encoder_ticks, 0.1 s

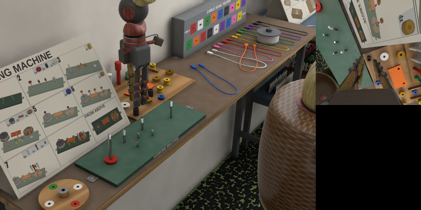R joints -17 22 26 97 0 36 -53, 563 158 73, 0 0 -100, 94 -35 0, 29. Torso joints 254. Base. Camera -178 1136 761, 48 -71 -51, -83 -56 0
1860,2297,2339,3149,2045,2454,1448,29,254,0,0,2048

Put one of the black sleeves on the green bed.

1860,2318,2348,3139,2045,2433,1448,29,254,0,0,2048
